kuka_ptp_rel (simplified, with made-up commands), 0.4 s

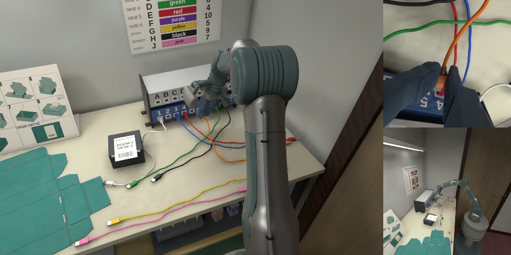R joints 9 32 88 22 53 -41, 665 -23 95, 19 27 -94, -36 91 19, 11. Torso joints 35. Base. Camera -94 175 724, 73 -15 -67, -22 -97 -2

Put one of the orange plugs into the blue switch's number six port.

PTP_REL {A1 0.48, A2 4.82, A3 -3.62, A4 -0.38, A5 -4.55, A6 10.38}
GRIP(5.9)
